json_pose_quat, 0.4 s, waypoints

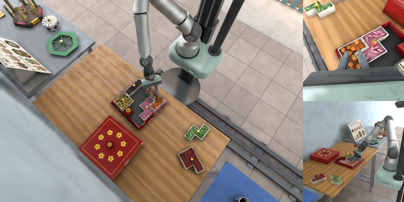R 451 58 72, 35 60 -72, 86 -50 0, 26. Base. Camera 835 353 1141, -30 -25 -92, -65 76 0
{"arm": {"position": [0.451, 0.058, 0.072], "rotation": [0.187, -0.804, -0.462, -0.325], "gripper": 0.026}, "base": [0.000, 0.000, 0.000]}

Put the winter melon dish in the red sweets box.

{"arm": {"position": [0.450, 0.126, 0.108], "rotation": [0.194, -0.798, -0.468, -0.327], "gripper": 0.033}}
